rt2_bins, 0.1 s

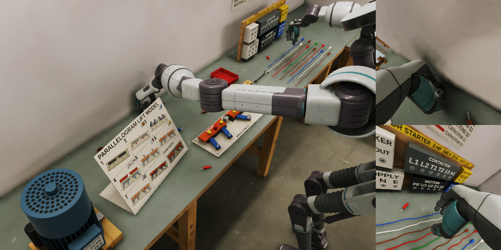R 662 -741 153, 0 0 -100, 77 -63 0, 38, tips 21 28 154, 34 87 154, 9 87 154. L 1006 297 20, 0 0 -100, -51 -86 0, 22, tips 21 -28 153, 23 -88 154, 9 -54 93. Base. Camera -24 1159 1085, 48 -57 -67, -77 -64 0

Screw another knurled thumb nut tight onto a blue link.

0 128 128 128 128 128 128 173 128 128 128 128 128 128 128 128 128 128 128 128 128 128 128 223 128 127 128 128 130 128 128 128 128 128 128 128
